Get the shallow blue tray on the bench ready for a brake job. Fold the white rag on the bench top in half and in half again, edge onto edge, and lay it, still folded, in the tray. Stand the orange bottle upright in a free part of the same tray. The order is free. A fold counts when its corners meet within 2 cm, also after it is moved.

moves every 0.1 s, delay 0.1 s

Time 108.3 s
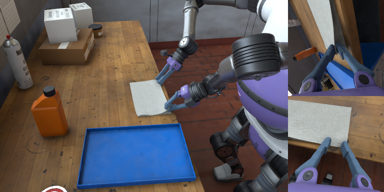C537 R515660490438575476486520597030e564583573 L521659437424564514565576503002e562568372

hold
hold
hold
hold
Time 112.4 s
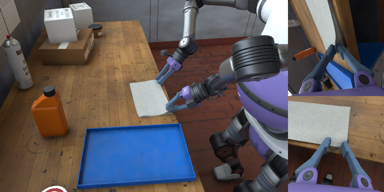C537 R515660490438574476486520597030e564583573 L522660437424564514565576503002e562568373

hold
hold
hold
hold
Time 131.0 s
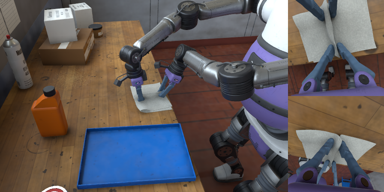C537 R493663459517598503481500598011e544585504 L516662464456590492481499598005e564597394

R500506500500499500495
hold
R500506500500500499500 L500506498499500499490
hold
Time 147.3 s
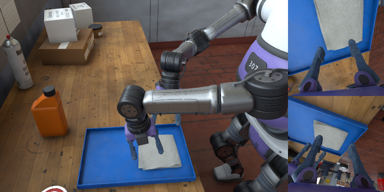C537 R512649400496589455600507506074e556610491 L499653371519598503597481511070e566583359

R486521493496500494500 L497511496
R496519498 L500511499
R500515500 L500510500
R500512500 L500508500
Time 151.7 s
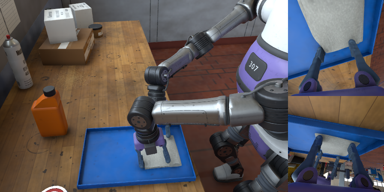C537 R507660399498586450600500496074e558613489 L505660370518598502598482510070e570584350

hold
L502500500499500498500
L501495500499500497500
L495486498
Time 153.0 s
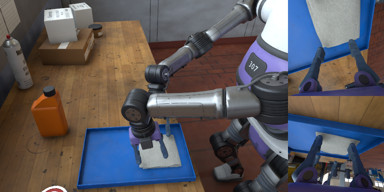C537 R507656398498587450600500495074e557612489 L503653369520598501597480510070e568581353

R501485497
hold
R500500500
hold
R500501500500499500500 L501501500
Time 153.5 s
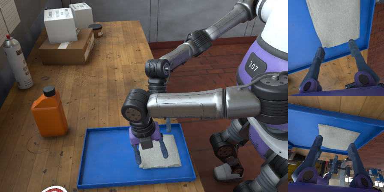C537 R507653398498587450600500495074e557610489 L503653369520598501597480510070e568581353

R500508500499494500500 L502506504500500501500
R500514500499491500500 L502512509501500502500
R500515500500493500500 L502514507
R500513500500496500500 L502512504
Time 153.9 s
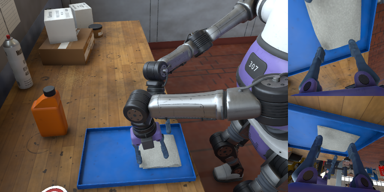C537 R507657398503586450600499504074e557610487 L504657371519598502598481510070e569583352

R500510500 L501509502
R500507500 L500507501
L500504500
R500502500500501500500
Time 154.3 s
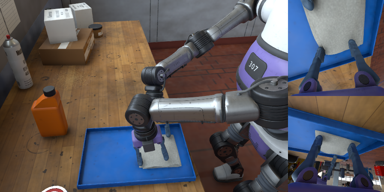C537 R507660398504586450600500506074e558610486 L504660372518598502598481510070e569584353

R500502501500503500500
R500502502500505500500
R499502503500506500500
R499502503500506499500 L500503499
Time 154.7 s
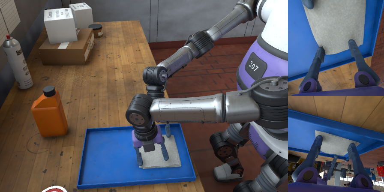C537 R508660398500586449600501501074e558612489 L504660372518598502598482510070e569584352

R499502503501506499500
R499501503501506500500
L500503500
hold
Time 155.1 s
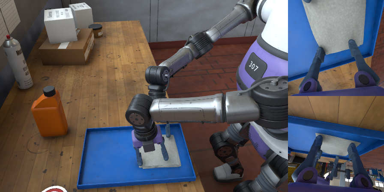C537 R507660399497586450600500494074e558613490 L504660372518598502598482510070e569584352

hold
hold
R500497500 L500498499
R500492500 L500493499
R499488500 L500489500
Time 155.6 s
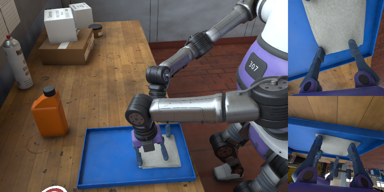C537 R507660399496586450600500493074e558614491 L504659372518598502598482510070e569584353

R500486500501499501500 L501487500500498500500
R503484504505492504500 L504485497501491503500
R505484507509485509500 L508484495503485506500
R506488508511481512500 L510488493504481508500
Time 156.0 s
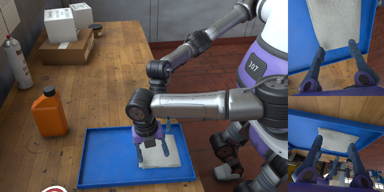C537 R508653400496589454600505501074e555610492 L505653371515599505597484519070e573579344

R507493509512479512460 L510493493504479509460
R507496510513479512460 L511496492504479509460
R507497510513480512460 L511496492504479509460
R507496509513480513470 L511496492504478509461
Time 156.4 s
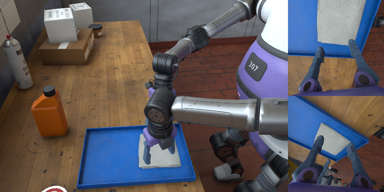C537 R511650404491594468593519530057e553606492 L509650368500599512589494544067e582578333

R507496509513479513500 L510497492505479509500
R506497508512479512500 L510498492504479509500
R506499508512479512500 L510499492504479509500
R507500507513480512500 L510501492504479509500
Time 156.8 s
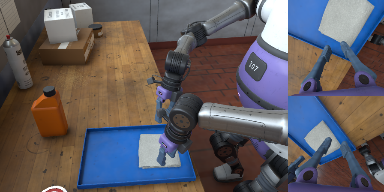C537 R514648408480596482574527562027e551603493 L514648364481597515570502571028e594577321

R507502505513480513500 L511502491504479509500e525498485
R506503504512479513500 L511503491504479509500e522498488
R506504505512479512500 L510503491504478509500
R507504504513480512500 L511503491504478509500
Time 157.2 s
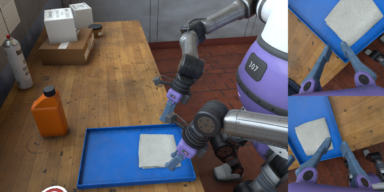C537 R517649411465593492544524587027e550600494 L519649361463592512543506590028e605576315

R507503504513480512500 L511503491504479509500
R507503503512479512500 L510503491504479509500
R506504504512480512500 L510503491504479508500
R504503503510485510500 L508503493503483507500
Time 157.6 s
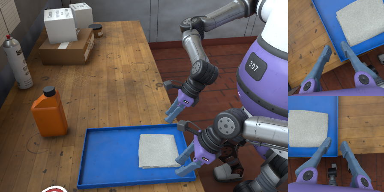C537 R520650412450586496510511599027e549597495 L523650357448586502511504599028e614579311

R503502501506490506500 L506502495502489505500
R502501500503495503500 L503501497501494502500
hold
hold
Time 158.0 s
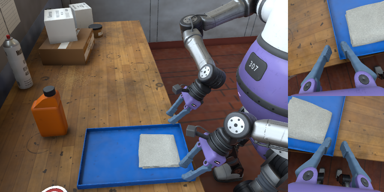C537 R521651413441581496493500600027e548595495 L526651354442581495492500600028e618581310

hold
R501508501 L500509499
R501516501500499499500 L500518499501501501500
R500518500 L500519500
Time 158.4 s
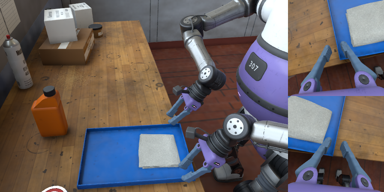C537 R522654413442581496493500600027e549596495 L526654354442581495492500600028e618581310

R500515500500500500500 L500515500
R500510500 L500511500
R500506500 L500507500
R500504500 L500503500
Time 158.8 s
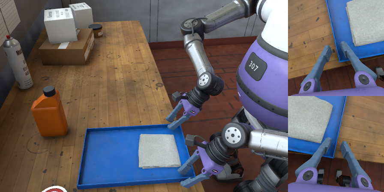C537 R521659413442581496492500600027e550599494 L526660354442581496493499600028e617584311

hold
hold
R500499500500500500484 L500500500500500500484
hold
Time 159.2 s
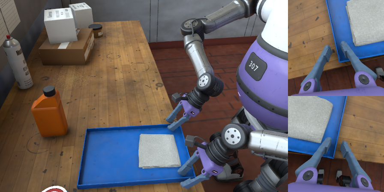C537 R521660413442581495492500600024e550600494 L526660354442581496493499600028e617585311

R500500500
hold
R500500500500500500488 L500500500500500500488
hold
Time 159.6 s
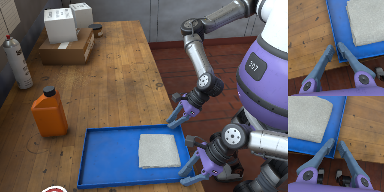C537 R521660413442581495492500600007e550600494 L526660354441581496493499600007e617585311

hold
hold
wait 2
R500500501498500500500 L501495499497499500500
R500500501496499500500 L502490500495499500500e496493500
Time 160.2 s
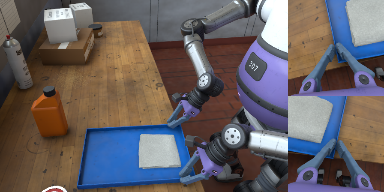C537 R522660413442581495492500600003e550600494 L526660354441581496493499600003e617585311

R498500502494498500500 L501485501494498500500e494493501
R496500502492498499500 L501483501492498499500
R494500501492498499500 L499482501492498499500
R492500500492498499500 L497483500492497499500
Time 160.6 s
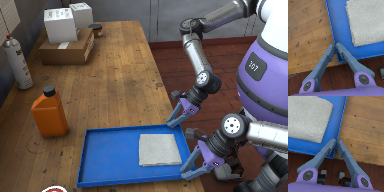C537 R521660413443581487490509599003e549601499 L527655355442581487491509599003e614583311

R491500499494498499500 L496486500493497500500
R492500500496498500500 L496490500495498500500
R495500500498499500500 L497494499
hold
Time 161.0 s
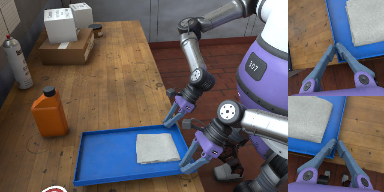C537 R517660413444580477487519597003e548602504 L525649355444580477487519597003e610582313

L500498499
hold
R499500501 L499498499
R493500500500500500500 L493499498
R485501498 L486499497
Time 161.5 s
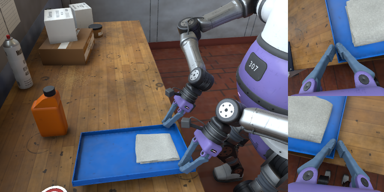C537 R516660412444580477486519597003e548601504 L524649355444580477487519597003e609582313

R477501497 L478499495
R472500496 L473499495500499500500
R469500496500500500500 L470498494
R469500496 L470498495e483498509
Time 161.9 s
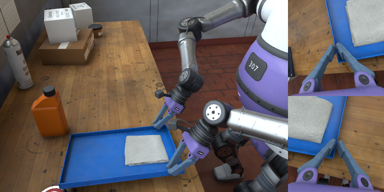C537 R506660411445580477486519597003e548601502 L514649353445580477486519597003e604582316

R469500496 L469498495e481498511
R469500496500500501500 L469498495e483501511
R469500496 L469498495e483501512
R469500497 L470498495e482500513
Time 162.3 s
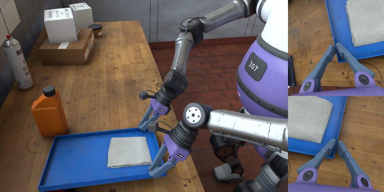C537 R493660408445580476486519597003e549599496 L501649351445580477486519597003e596582321

R469500497 L469498495
R470500497 L470498496
R476500497 L476498496
R484500498 L484498497
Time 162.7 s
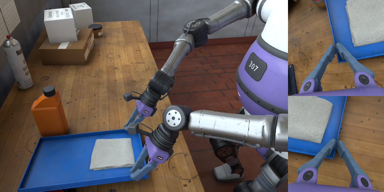C537 R480660407445580476486519597003e552598487 L488649349445580477486519597003e588583327

R492500500 L492498499
hold
hold
L500499499500500501500
R499500500
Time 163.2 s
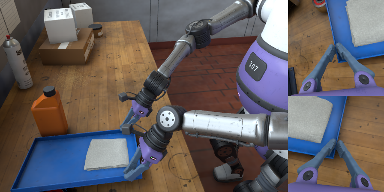C537 R477660406445580476486519597003e553597483 L485649349445580477486519597003e586583330

hold
hold
R500500503500501500500 L499499502500501500500
R500500506500502500500 L496499505500502500500
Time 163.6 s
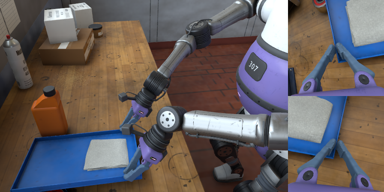C537 R477660406444580476486519597003e554597482 L485649349444580477486519597003e586584329

R500500509500503500500 L493498507500503501500
R500500509500504500500 L491498507500504501500
R501500507501505500500 L491499505500505501500
R502501505501505500500 L491500503500505501500
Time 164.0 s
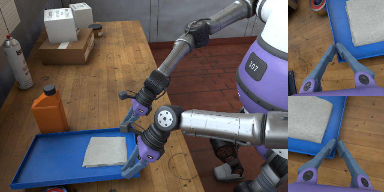C537 R476660409443580479491519598003e552597485 L482649352444580480491518598003e584584331

R503501504502504500500 L491501502501505501500
R503500504502504500500 L491501502502504501500
R503500504503505500500 L491502501502504501500
R502500503503504500500 L492503501502504501500
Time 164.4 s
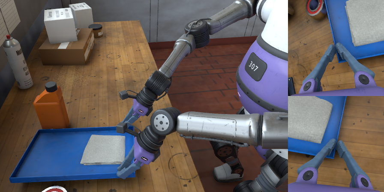C537 R477660410442580484497517598003e553597483 L479651352442580485498516599003e583585333

R502500502502503500500 L494502500502503501500
R502501502502502500500 L495501501501502501500
hold
hold
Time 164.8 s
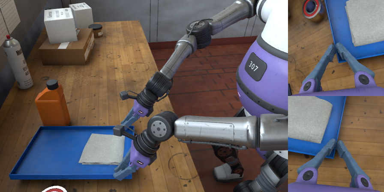C537 R477660411441580489501514599003e554596481 L477652352441580489501514599003e582586334

hold
hold
R501500501501501499500 L498501499502501500500
R502500501503502499500 L496504499503502500500
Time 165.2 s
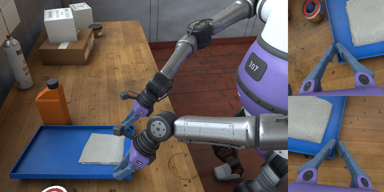C537 R477660411441580490501514599003e554596480 L476653352441580491502513599003e582586334

R502501502504503500500 L495507500504503500500
R502501502505503500500 L494508501504503500500
R502501503506503499500 L493509501505503501500
R503500503506504499500 L492509502505504501500
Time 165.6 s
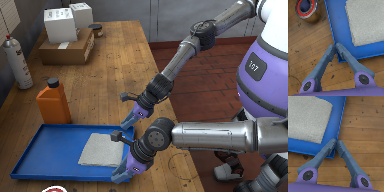C537 R477660411441581497505508600003e557596476 L475656352442581497505507600003e582588335

R505500504505504500500 L493508503505504500500
R506500507504504500500 L493506505504504501500
R507501511503505500500 L495503510502504501500
R508501515502505499500e489506520 L497499514501504501500
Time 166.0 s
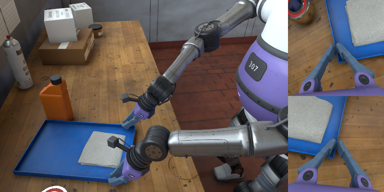C537 R479660413441581506512501599003e559595472 L472660355442581507512500599003e580592338

R509501518501504499500 L499499518500504501500
R509501521501503499500 L501500521500503501500
R510501522501503499500 L502499522500503501500
R510500521 L503499521
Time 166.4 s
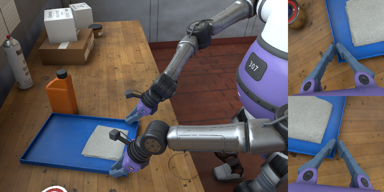C537 R482660420442581509516500599003e554597481 L473660362442581510516500599003e580592339

R510500521 L504499520e498495500
R510500521500501499500 L504499521500502500500
R510500521 L504499520
R510501520500502499500 L504499519
